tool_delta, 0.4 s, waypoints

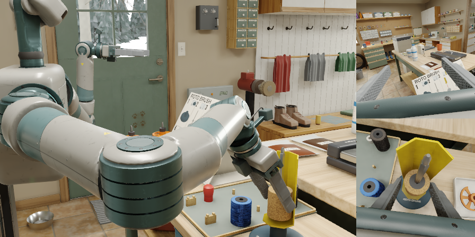R 231 380 790, 49 84 23, 43 0 -90, 70. L -147 70 1571, 99 7 -8, -8 -2 -100, 128. Base. Camera 511, 0 22 97, 100 1 0

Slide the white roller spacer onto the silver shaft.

R460500450 L500500500500500500500 B500500500
